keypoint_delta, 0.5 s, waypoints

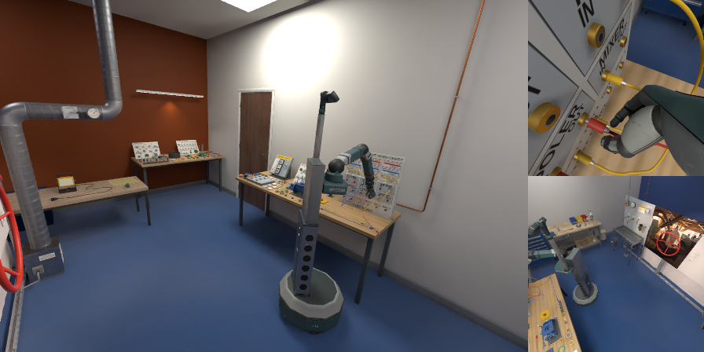R 1062 749 2014, -6 71 70, 54 61 -58, 8, tips 15 30 124, 16 64 125, 6 43 72. Base. Camera 1711, 2 28 96, 100 -5 0

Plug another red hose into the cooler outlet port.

R500500500504505496496495505t500508500i500494500m500501502 B500500500
